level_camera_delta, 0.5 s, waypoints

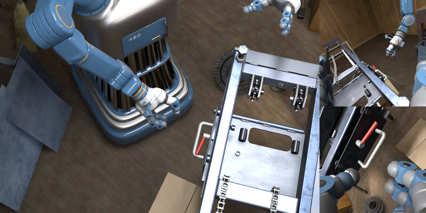R 15 1495 627, 69 64 -33, -72 63 -29, 35, tips 0 -29 115, 15 29 117, -15 29 117. L 310 1287 854, -70 8 -71, -66 32 68, 115, tips 0 72 116, 15 -71 117, -15 -71 117. Camera 2314, -1 92 40, 100 1 0

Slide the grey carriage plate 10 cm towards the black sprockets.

R565555498560520503506t500497501i500502501m500502501 L500500500
